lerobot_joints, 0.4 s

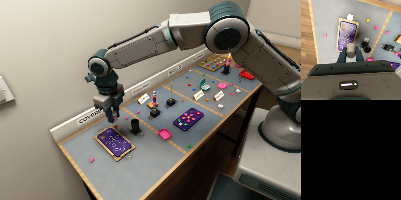R joints -36 46 -16 70 13 66 16, 618 287 129, 0 0 -100, 5 -100 0, 25. Torso joints 524. Base. Camera 205 657 611, 44 -66 -61, -85 -53 -4
{"j1.pos": -36.2, "j2.pos": 45.7, "j3.pos": -16.1, "j4.pos": 70.4, "j5.pos": 12.7, "j6.pos": 65.6, "j7.pos": 16.4, "grip.pos": 23, "t1.pos": 523.8, "forward.pos": 0.0, "left.pos": 0.0, "turn_left.pos": 0.0}

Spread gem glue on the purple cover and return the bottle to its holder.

{"j1.pos": -36.0, "j2.pos": 47.3, "j3.pos": -15.6, "j4.pos": 71.4, "j5.pos": 13.1, "j6.pos": 62.7, "j7.pos": 16.2, "grip.pos": 22, "t1.pos": 523.9, "forward.pos": -0.1, "left.pos": 0.0, "turn_left.pos": 0.0}
